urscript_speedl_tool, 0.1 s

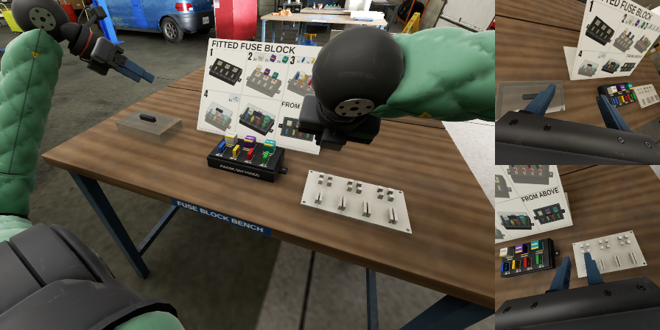R 160 240 369, 22 79 58, 94 0 -35, 26. L -286 200 620, 61 68 40, 70 -22 -68, 80. Camera 407, 0 63 77, 100 0 0

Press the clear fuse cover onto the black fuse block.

speedl(in_tool([-0.020, 0.160, -0.056, 0.00, 0.00, 0.00]), a=5) # right
rq_move(195) # right
speedl(in_tool([-0.050, -0.172, 0.095, 0.59, -0.39, -0.18]), a=5) # left
rq_move(70) # left
